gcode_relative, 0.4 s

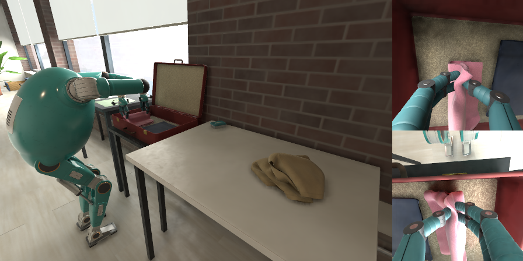R 402 62 92, -1 -10 -99, -1 99 -10, 4, tips 0 -18 145, 12 2 145, -12 3 146. L 585 60 89, 0 -10 -99, 0 -99 10, 3, tips 0 15 144, 12 -3 147, -12 -8 145. Base. Camera -249 -1290 552, 68 63 -38, 68 -73 0

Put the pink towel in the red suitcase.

T1 G91 G1 X-1.5 Y19.4 Z-28.2 A4.6 B-0.2 C0.0 S0.0
T2 G91 G1 X-1.4 Y20.1 Z-28.4 A4.2 B-0.3 C0.0 S0.5
